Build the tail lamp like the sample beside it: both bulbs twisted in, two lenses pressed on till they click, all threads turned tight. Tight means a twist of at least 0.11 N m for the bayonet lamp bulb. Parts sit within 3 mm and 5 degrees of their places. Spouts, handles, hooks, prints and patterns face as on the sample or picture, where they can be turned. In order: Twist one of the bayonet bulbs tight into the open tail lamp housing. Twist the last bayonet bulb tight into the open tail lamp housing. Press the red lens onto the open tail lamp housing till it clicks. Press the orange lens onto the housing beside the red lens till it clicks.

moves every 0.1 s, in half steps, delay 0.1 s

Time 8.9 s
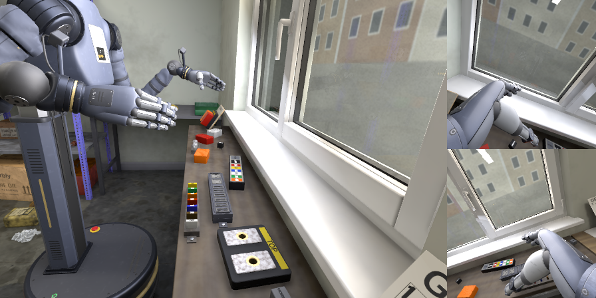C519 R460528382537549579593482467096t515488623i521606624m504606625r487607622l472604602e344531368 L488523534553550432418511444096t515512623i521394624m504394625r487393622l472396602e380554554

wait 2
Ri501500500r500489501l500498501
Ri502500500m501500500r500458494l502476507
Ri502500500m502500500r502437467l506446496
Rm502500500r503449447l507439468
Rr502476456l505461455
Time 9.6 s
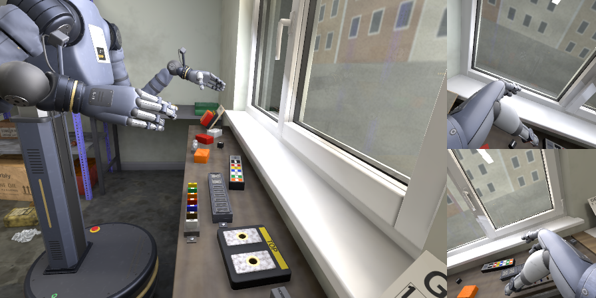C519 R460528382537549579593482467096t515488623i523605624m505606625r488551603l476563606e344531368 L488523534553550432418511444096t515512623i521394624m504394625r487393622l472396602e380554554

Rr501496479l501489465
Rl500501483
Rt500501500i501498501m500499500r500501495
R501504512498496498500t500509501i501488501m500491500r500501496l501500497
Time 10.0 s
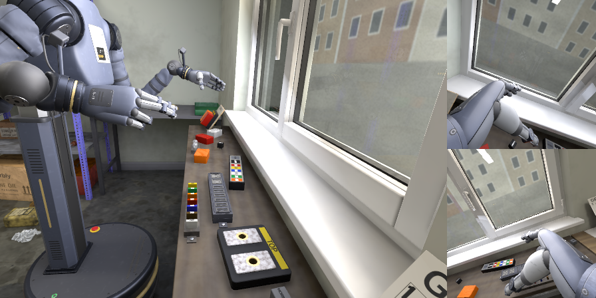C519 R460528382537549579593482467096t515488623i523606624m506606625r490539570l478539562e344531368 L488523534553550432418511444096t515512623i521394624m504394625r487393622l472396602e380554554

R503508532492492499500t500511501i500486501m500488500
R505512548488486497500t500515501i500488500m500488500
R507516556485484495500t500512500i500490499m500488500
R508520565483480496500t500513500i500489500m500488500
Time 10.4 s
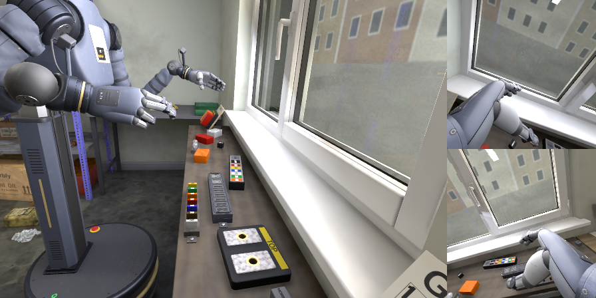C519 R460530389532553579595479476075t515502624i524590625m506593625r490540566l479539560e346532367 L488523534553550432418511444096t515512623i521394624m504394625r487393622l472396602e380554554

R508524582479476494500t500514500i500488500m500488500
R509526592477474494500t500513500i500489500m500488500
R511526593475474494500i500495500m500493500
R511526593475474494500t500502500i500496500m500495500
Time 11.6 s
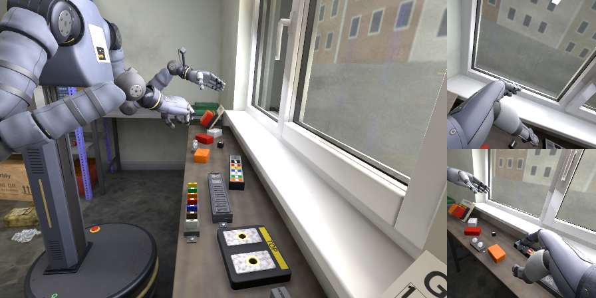C519 R465549447502586551585472544037t515521624i523573626m506573625r490540566l479539560e389546366 L488523534553550432418511444096t515512623i521394624m504394625r487393622l472396602e380554554

R509526596477474492500
R507528596477472494500
R508528598477472494500
R508526598477472494500
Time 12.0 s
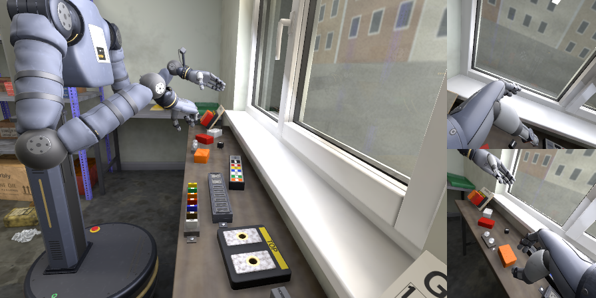C519 R467555467498593535573477565038t515521624i523573626m506573625r490540566l479539560e407551381 L488523534553550432418511444096t515512623i521394624m504394625r487393622l472396602e380554554

R508526598475474494500
R507528596475474492500
R507528596477472492500
R505530594479474494500e568482578
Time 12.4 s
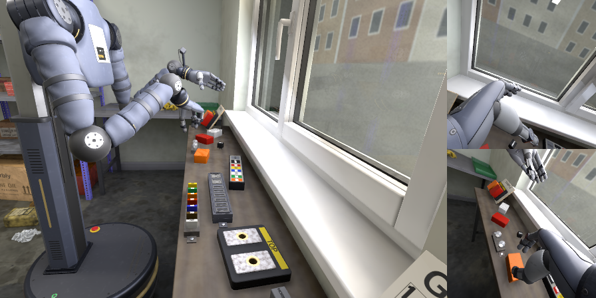C519 R469562487497599517557488581038t515521624i523573626m506573625r490540566l479539560e423550399 L488523534553550432418511444096t515512623i521394624m504394625r487393622l472396602e380554554

R505534592479476494500e567474572
R505544576481478494500
R505552554487484495500
R501552528494492499500
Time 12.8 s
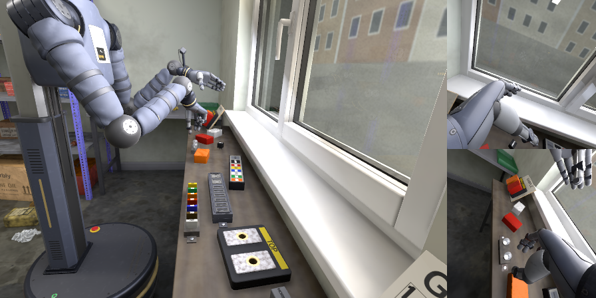C519 R470570505499600501541499591038t515521624i523573626m506573625r490540566l479539560e433546412 L489523534553550432418511444096t515512623i521394624m504394625r487393622l472396602e380554554

R499540510
R500524500
hold
R500502500
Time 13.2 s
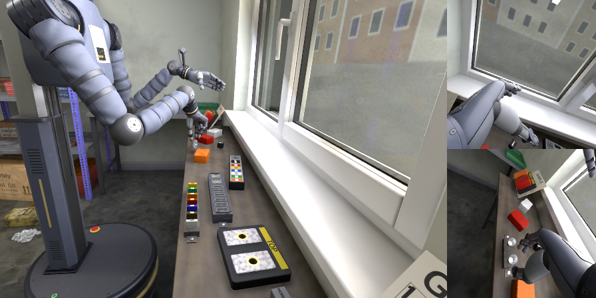C519 R471578507500600500539501592038t515521624i523573626m506573625r490540566l479539560e432547413 L488523534553550432418511444096t515512623i521394624m504394625r487393622l472396602e380554554

hold
hold
R500506500
R502514504t500502500i500498500m500499500
R505524506t500506500i500493500m500495500
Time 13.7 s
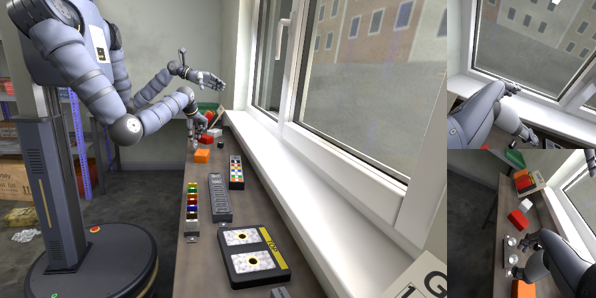C519 R471579507500600500540500592038t515521624i523573626m506573625r490540566l479539560e432547413 L488523534553550432418511444096t515512623i521394624m504394625r487393622l472396602e380554554

R504528504500500498500
R502528502t500505500i500493500m500495500
R500522500t500505500i500493500m500495500
R498512500t500504500i500493500m500495500
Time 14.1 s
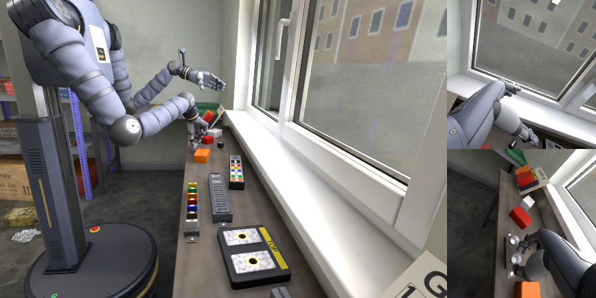C519 R472584508500600500539500592025t515527625i523565626m506568625r490540566l479539560e431548414 L488523534553550432418511444096t515512623i521394624m504394625r487393622l472396602e380554554

Rt500505500i500493499m500495500
R500502500t500499500i500498499m500495500
Rm500495500
Rm500495500
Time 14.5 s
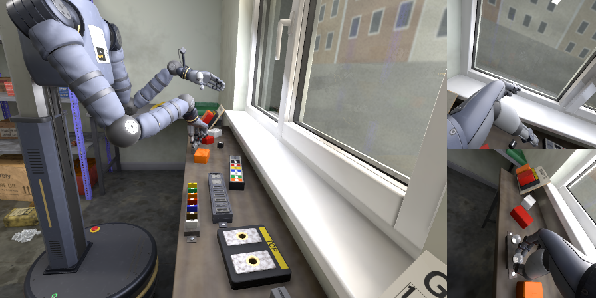C519 R471585508501600500539500592019t514528625i524561626m506562626r490540566l479539560e430548414 L488523534553550432418511444096t515512623i521394624m504394625r487393622l472396602e380554554

Rt501509498i500496499m500499499r500500499l500500499
Rt502517496i499493498m500497498r500500497l500500497
Rt502523493i499490497m500494496l501500497
Rt502518495r500500497
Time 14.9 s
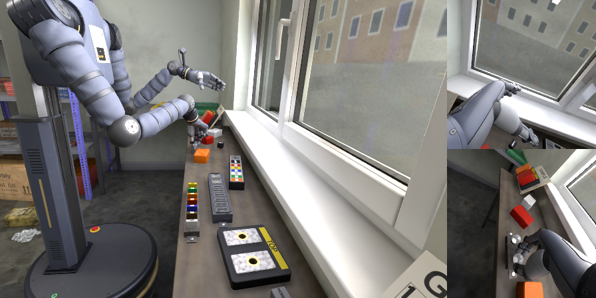C519 R471585508501600500539500592016t515530624i524561625m506562625r490540564l478539558e430548414 L488523534553550432418511444096t515512623i521394624m504394625r487393622l472396602e380554554

R500490498i498490497m500492496r500500497l501501497
R500474498t502517495
R502456498r500500497
R503444492t502519494r500500497l500500498
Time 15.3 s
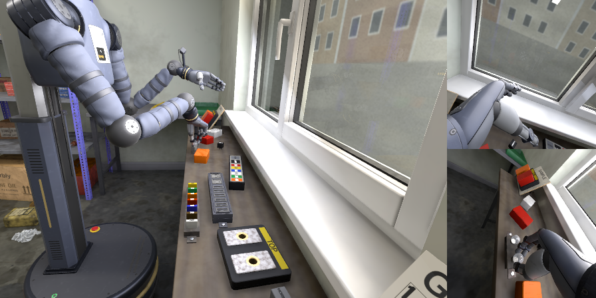C519 R471582508501600500539500592016t514530624i524560626m506561625r490540561l479540555e432547413 L488523534553550432418511444096t515512623i521394624m504394625r487393622l472396602e380554554

R507444471500502500500i498490497m499492497l500500498
R515454446500506500500r500501497l500500498
R524472421500508502500
R527488405500510502500i498489496m500491496l500501498
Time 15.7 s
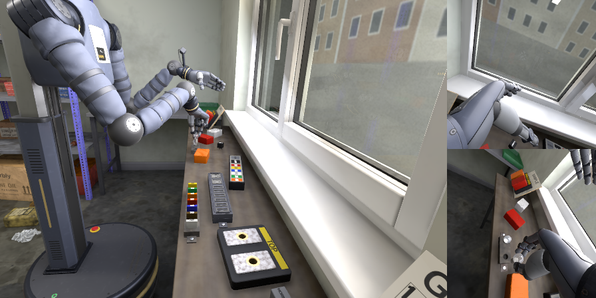C519 R474571500501600500542500591016t514530624i524560626m506562625r490540558l479540553e434546406 L488523534553550432418511444096t515512623i521394624m504394625r487393622l472396602e380554554

R530498397500510500500
R530500397500510500500r499501499
R530500397500510500500
R530502397500510500500
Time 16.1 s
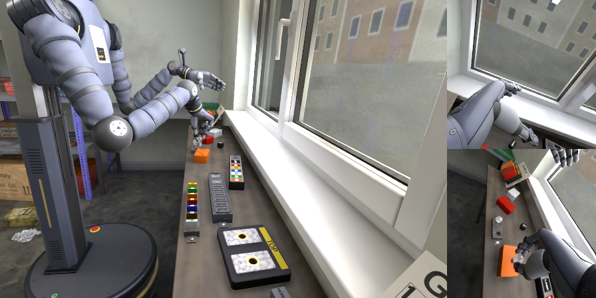C519 R480570478500600500549499587016t514530624i524560626m506561625r490541557l478541551e430544388 L488523534553550432418511444096t515512623i521394624m504394625r487393622l472396602e380554554

R530500397500510500500t503519494r500502499l500501500
R530500397500510500500
R530500397500510500500
R530502397498510502500
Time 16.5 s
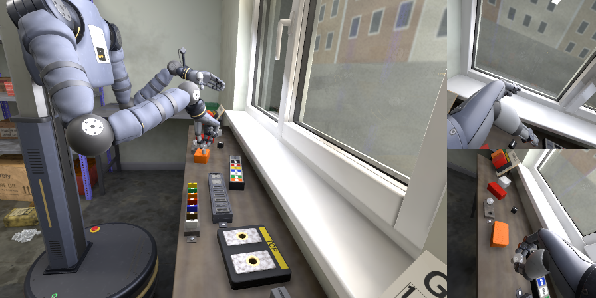C519 R487570455501600501555499583016t514530624i524560626m506561625r490543556l478542551e425539372 L488523534553550432418511444096t515512623i521394624m504394625r487393622l472396602e380554554

R532500396498510500500
R530500399500512500500
R530500397500512500500
R530500397500510500500
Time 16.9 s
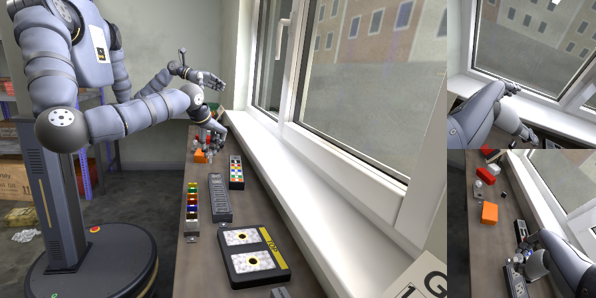C519 R493570433500600500562499579016t514530624i524560626m506561625r490543556l478542551e420532359 L488523534553550432418511444096t515512623i521394624m504394625r487393622l472396602e380554554

R530500397498510500500
R530500397498510500500
R530500397500510500500
R530500397500510500500
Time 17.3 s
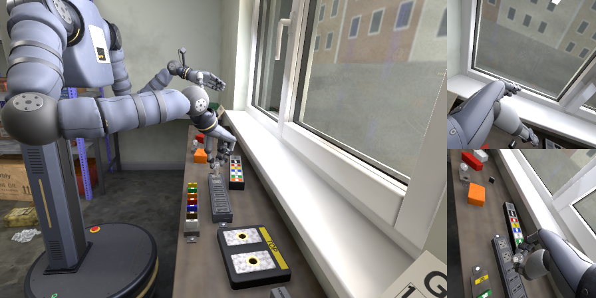C519 R500570411500600500568500574016t514530624i524560626m506561625r490543556l478542551e416525351 L488523534553550432418511444096t515512623i521394624m504394625r487393622l472396602e380554554

R530500399500510500500
R530500399500512500500
R530500397498512500500
R530500397498510500500
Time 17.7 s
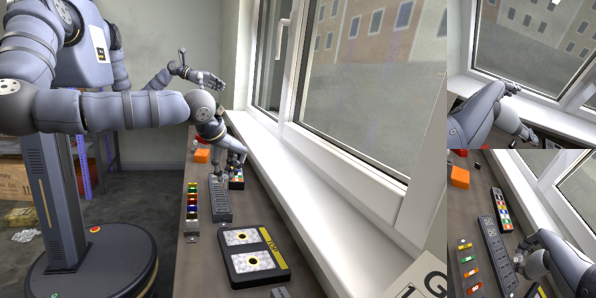C519 R506570389500600500573500568016t514530624i524560626m506561625r490543556l478542551e415520347 L488523534553550432418511444096t515512623i521394624m504394625r487393622l472396602e380554554

R530500399500510500500
R530502401500510500500
R525510409500510500500
R521524424498508500500
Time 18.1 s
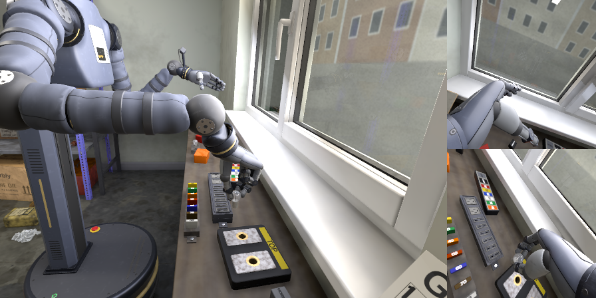C519 R512571367500600500578500562016t514530624i524560626m506561625r490543556l478542551e417518347 L488523534553550432418511444096t515512623i521394624m504394625r487393622l472396602e380554554

R515532450
R508534479498502498500
R502524496
hold
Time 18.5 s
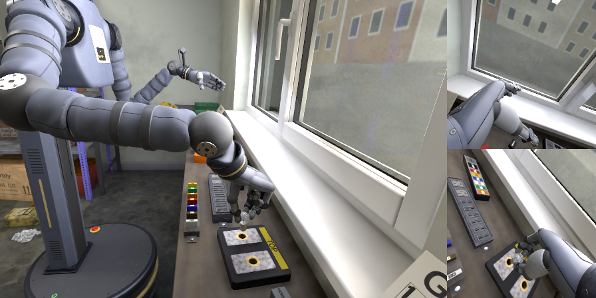C519 R515578358500600500580500560016t514530624i524560626m506561625r490543556l478542551e420520349 L489523534553550432418511444096t515512623i521394624m504394625r487393622l472396602e380554554

R498500500500500500500
hold
hold
R500502502
R500506504
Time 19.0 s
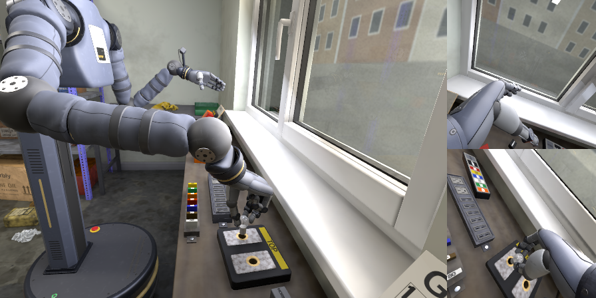C519 R515578358500600500580500560016t514530624i524560626m506561625r490543556l478542551e420521349 L488523534553550432418511444096t515512623i521394624m504394625r487393622l472396602e380554554

R498512504500500502500
R498516502
R500518500
R500520500
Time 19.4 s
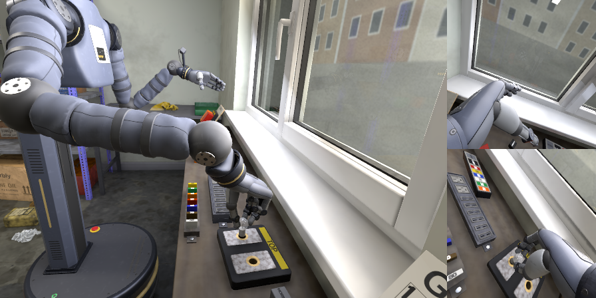C519 R515581359499600500580500560016t514530624i524560626m506561625r490543556l478542551e420522350 L488523534553550432418511444096t515512623i521394624m504394625r487393622l472396602e380554554

R502518500
R502518498
R500512498
R498508500
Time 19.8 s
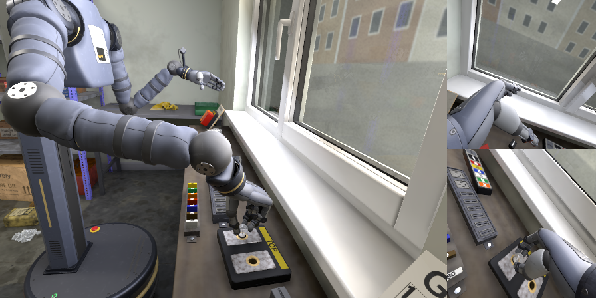C519 R515584358500600500580500560016t514530624i524560625m506561625r490543556l478542551e421523352 L488522534553550432418511444096t515512623i521394624m504394625r487393622l472396602e380554554

hold
hold
R500508498500530502500
R500510500500560502500
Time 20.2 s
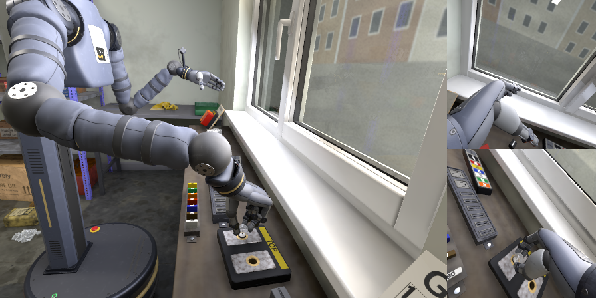C519 R515584358499600500585500553016t514530624i524560625m506561625r490543556l478542551e419523351 L488523534553550432418511444096t515512623i521394624m504394625r487393622l472396602e380554554

R498510500500574500500e456526500
R498508500500580500500e462550524
R500508500500588500500e473556537
R500508500498594500500e490554545
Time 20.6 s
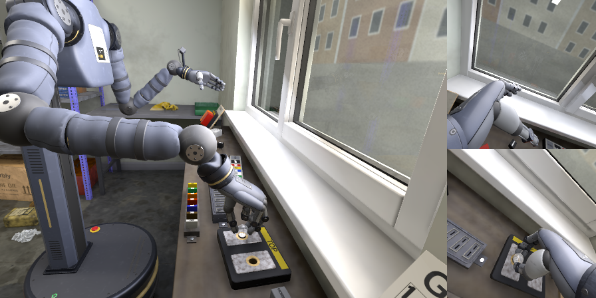C519 R515584358500600501600500498016t514530624i524560625m506561625r490543556l478542551e412530354 L488523534553550432418511444096t515512623i521394624m504394625r487393622l472396602e380554554

R500508500498598500500
R500508498500604500500
R500510498500608502500
R500508498498610502500
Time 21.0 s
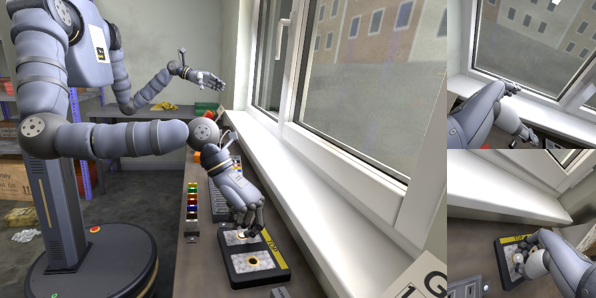C519 R515584358500600501572501431015t514530624i524560625m506561625r490543556l478542551e417541368 L488522534553550432418511444096t515512623i521394624m504394625r487393622l472396602e380554554

R500508498498606502500
R498508498498596502500
R498508498498580502500t508520494i498492497
R496506498498546502500
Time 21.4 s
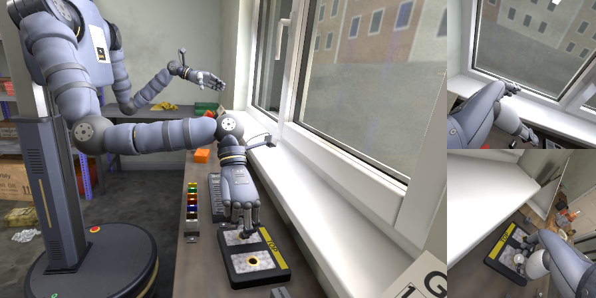C519 R516584358500600501513501401014t507531623i524557625m506562625r490543556l478542551e431542384 L488523534553550432418511444096t515512623i521394624m504394625r487393622l472396602e380554554

R494506499498518502500t515519495m499490496
hold
Rt517519495m499489496
R494506499500498502500t513513497i499495498m500492497
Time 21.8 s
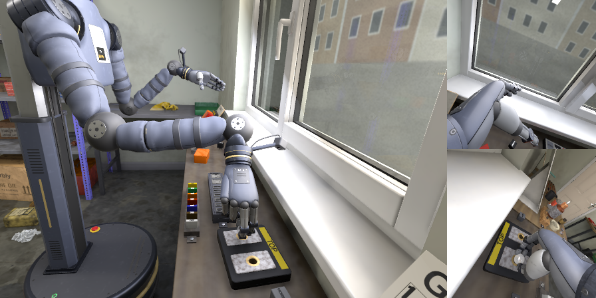C519 R516584358500600500506500400013t507532623i524557625m506563625r490543556l478542551e433541385 L488523534553550432418511444096t515512623i521394624m504394625r487393622l472396602e380554554

R494506499500482500500t504504499i499498499m500498499
R496506498500466500500t499499500i500501500m500501500e467508469
R496502498500462502500t499498500i499502500m500502500
R496500498502464502500t499497500i500503500m500503500
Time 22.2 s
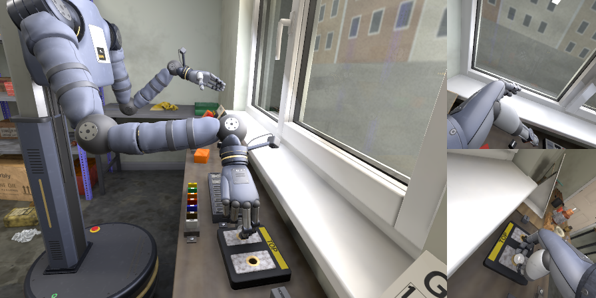C519 R515584358500600500526500403017t507529624i525560625m506564625r490543556l478542551e428542380 L488523534553550432418511444096t515512623i521394624m504394625r487393622l472396602e380554554

R496498498502474500500t500496500i500504500m500505500
R498494500500484500500t504490500i500513500m500510500r500499502l500500503
R500490500t506492500i500515500m500507500r500498506l501498505
R500488500t506495500i499511500r500498504l501497506
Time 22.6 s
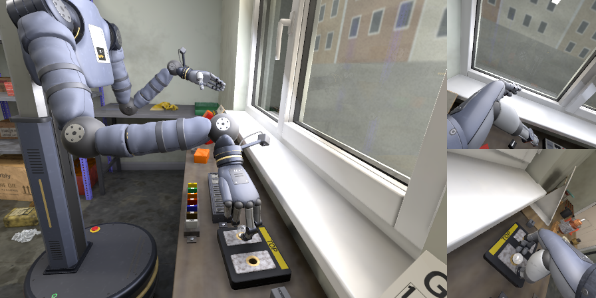C519 R515583358499600500539500408036t510521624i525571625m506573625r490542558l478541553e425542377 L488523534553550432418511444096t515512623i521394624m504394625r487393622l472396602e380554554

R500482500t505498500i499503500m500501500r500498506l500499503
R498474504i499499500r500499505l500500502
R495472515500496500500l500500502
R491476533500490500500
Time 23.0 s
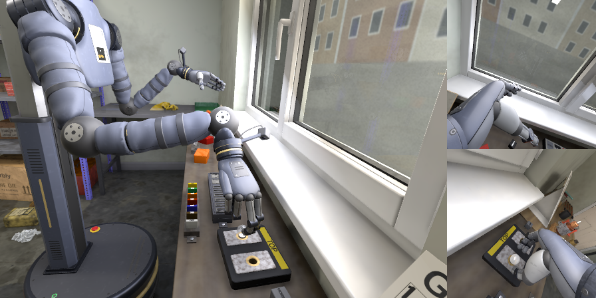C519 R515579359500600500540500408039t514520624i523574625m506574625r490540565l478540557e425542377 L488523534553550432418511444096t515512623i521394624m504394625r487393622l472396602e380554554

R482484564500482500500r500500501
R475494591500476500500r500500501l501500501
R470498603500472500500e471520513
R470498605500470500500e473518513
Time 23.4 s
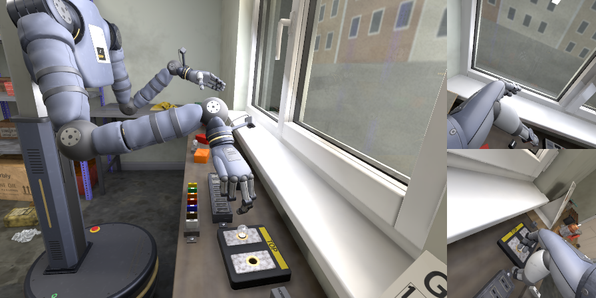C519 R510576377500600499554500416039t515520624i523574625m506574625r490540566l479540559e419546379 L488523534553550432418511444096t515512623i521394624m504394625r487393622l472396602e380554554

R470500607502470500500e477518516
R470500607502470500500l500499501
R470500605500470502500
R470500605500472502500
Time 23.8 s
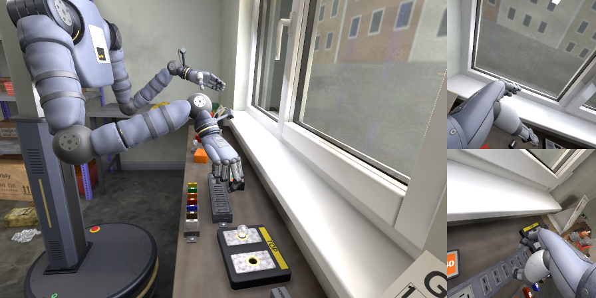C519 R504576399500600500572500430039t515520624i523574625m506574625r490540566l479539560e415550383 L488523534553550432418511444096t515512623i521394624m504394625r487393622l472396602e380554554

R470500607502472500500
R472500607502470500500e495510527
R472498605500470500500e501508526
R470498605500470500500e501508530
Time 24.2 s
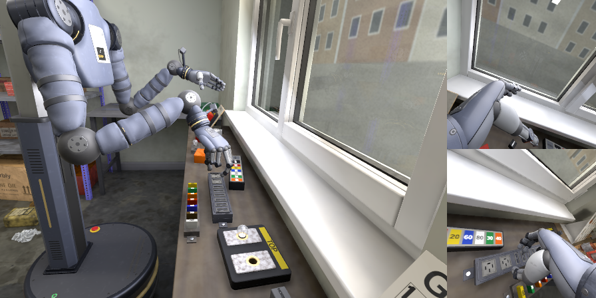C519 R497576422500600500585500447039t515520624i523574625m506574625r490540566l479539560e414552389 L488523534553550432418511444096t515512623i521394624m504394625r487393622l472396602e380554554

R470500607502470500500e502510536
R470500605502472500500e504508538
R470498605500472500500
R470498605500470500500
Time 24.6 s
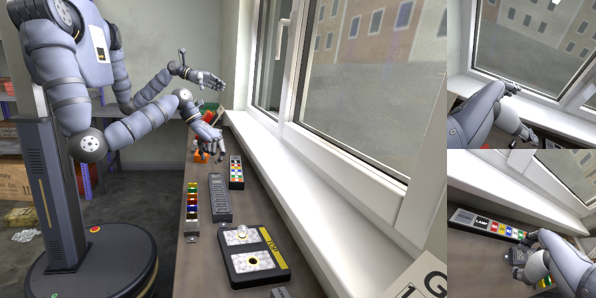C519 R491576445500600500594500467039t515520624i523574625m506574625r490540566l479539560e415554398 L488523534553550432418511444096t515512623i521394624m504394625r487393622l472396602e380554554

R470500605500470502500
R472500605502470502500
R472500605502472500500e513498547
R470500605502472500500
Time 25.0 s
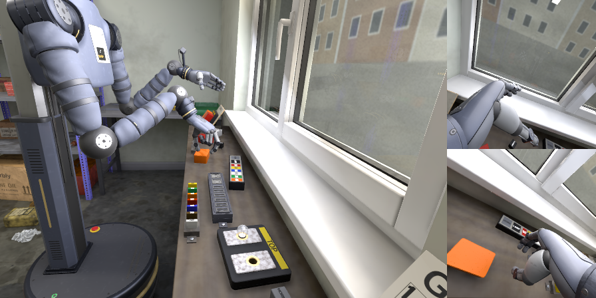C519 R485576468500600500599500488039t515520624i523574625m506574625r490540566l479539560e417554408 L488523534553550432418511444096t515512623i521394624m504394625r487393622l472396602e380554554

R470498605500470500500
R470498607500470500500
R470498605502472500500
R470498605502472500500e529484545
